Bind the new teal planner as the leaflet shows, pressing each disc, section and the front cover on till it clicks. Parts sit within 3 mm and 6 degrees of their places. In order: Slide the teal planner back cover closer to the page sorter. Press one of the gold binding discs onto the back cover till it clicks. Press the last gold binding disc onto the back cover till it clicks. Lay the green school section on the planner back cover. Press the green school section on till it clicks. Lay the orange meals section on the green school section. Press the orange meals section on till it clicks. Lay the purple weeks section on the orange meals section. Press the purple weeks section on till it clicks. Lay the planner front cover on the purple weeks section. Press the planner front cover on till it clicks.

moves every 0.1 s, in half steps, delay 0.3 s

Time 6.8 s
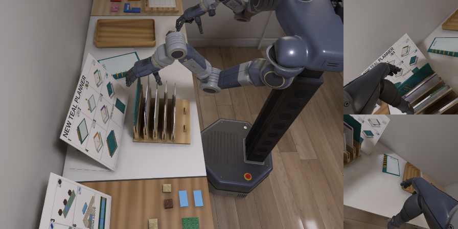C556 R532716525500600500401500512096t515488623i523606624m506606625r490539571l478539563e606712562 L482701425500600500599500488096t515512623i521394624m504394625r487393622l472396602e551709436

R448524482500490500500t500513500i500490500m500488500 L476486394
R450524481500490500500t500513500i500489500m500488500 L478484398
R454522483500490500500t500513500i500489500m500488500 L483484398499500502500
R453522485499490502500t500512500i500489500m500488500e471492501 L485482397e464470452
R451524484499490502500t500510500i500488500m500488500 L487482398499498502500
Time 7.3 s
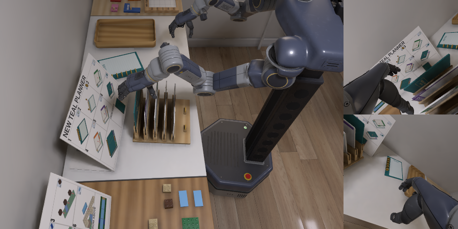C556 R521721521501600500400501504065t515507624i523586626m506588625r490540566l479539559e600712561 L477698404500600499599500489096t515512623i521394624m504394625r487393622l472396602e542706428

R452524482499490502500t500509500i500487500m500488500 L489480399
R452522482499490502500t500509500i500488500m500488500 L491478396
R454524483500490500500t500510500i500494500m500495500 L495476396
R454524483500490500500t500503500i500496500m500494500 L499476398500500500500
R452524482501490503500t500504500 L501474400500502500500
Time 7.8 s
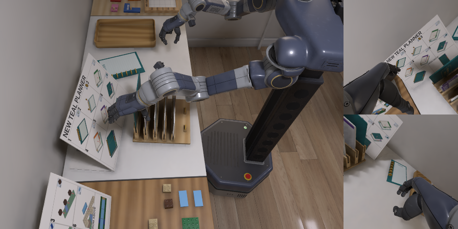C556 R507728517501600499400501494030t515523624i524567626m506569626r490540566l479539559e591710561 L472693376499600499599501489096t515512623i521394624m504394625r487393622l472396602e532697413

R452524482501490503500t500503499i500496499m500497499 L503472399
R454524483499490502500t500501500i500499500m500499500 L505472400502500501500e493446428
R454524483499490502500t500502500 L504472402503500499500e499442429
R453524485499490502500i500501500 L504480432500502500500
R454526483499490502500t500501500 L505492473
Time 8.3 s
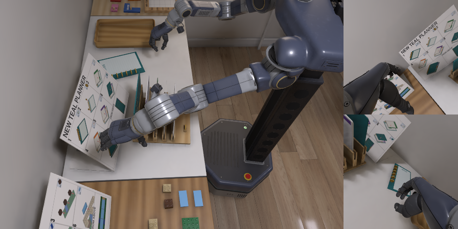C556 R495735513502600500401502485016t515531624i524561626m506562625r490540566l479539559e582709558 L471687350500600499599500488096t515512623i521394624m504394625r487393622l472396602e527685393

R453526485501490503500e462484486 L503498499
R453524485501490503500
R456524485499492502500
R457524483499492502500
R458522484501492503500
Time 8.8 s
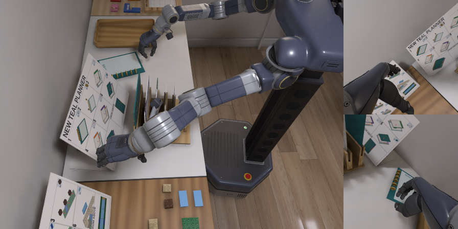C556 R480743507501600500403501474014t515532624i524561625m506562626r490540566l479539559e572706555 L472683335500600500599500487096t515512623i521394624m504394625r487393622l472396602e527676382

R462522486501492503500
R470520488499492502500
R475520492500494500500
R483520494502496501500
R489518495
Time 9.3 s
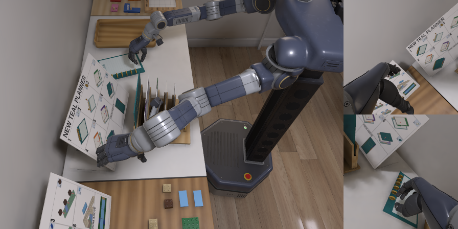C556 R468749503501600500406501467014t515532624i524561625m506562626r490540566l479539559e562703548 L472683335500600500599500487096t515512623i521394624m504394625r487393622l472396602e527677382

R497516498
R502512501499500502500
R502506501
hold
hold
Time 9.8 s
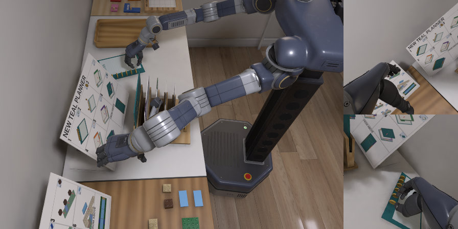C556 R464755501501600500407501464014t515532624i524561625m506562626r490540566l479539559e559702544 L472683335500600500599500487096t515512623i521394624m504394625r487393622l472396602e527677382

hold
hold
hold
R505498503 L505496503
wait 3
R504516500
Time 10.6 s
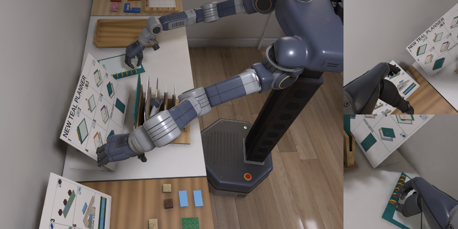C556 R464755502500600500407500464014t515532624i524561625m506562626r490540566l479539559e559703544 L472683336500600500599500487096t515512623i521394624m504394625r487393622l472396602e527677382

R504534500t500504500i500496500m500495500
R504536500500498500500t500505500i500495500
R502526501i500495500m500494500e496502495
Rt500505500i500496500
R502506501t500504500i500501500m500501500
Rt500504500
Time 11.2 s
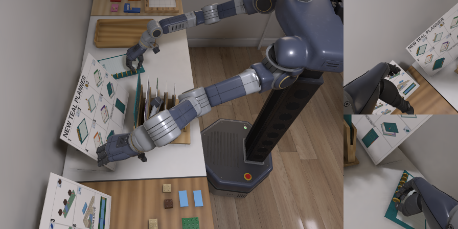C556 R464761502500600500407500464008t515535624i524558626m506558626r490540566l479539559e560704543 L472683336500600500599500487096t515512623i521394624m504394625r487393622l472396602e527677382

Rt500506498i499496499m500497499
Rt501517493i498489497m500492497r500500497l500500498
Rt503527487i497485494m499486494
R503504499t503529485i497485493m499486492r500500497l501500497
Rt503530485m499486493r500500497
